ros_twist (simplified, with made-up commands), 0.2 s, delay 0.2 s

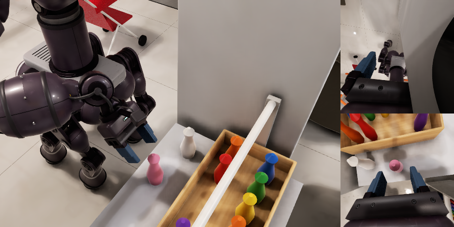R 618 -319 119, 61 0 -79, 0 -100 1, 58. L 523 86 297, 0 0 -100, 0 -100 0, 94. Camera 927 -657 731, -37 56 -74, 84 54 -1

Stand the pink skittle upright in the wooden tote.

right_twist: {linear: {x: 0.058, y: 0.008, z: -0.053}, angular: {x: -0.02, y: -0.01, z: 0.00}}
right_gripper: {position: 0.042}
left_twist: {linear: {x: 0.000, y: 0.000, z: 0.000}, angular: {x: 0.00, y: 0.00, z: 0.00}}
left_gripper: {position: 0.094}
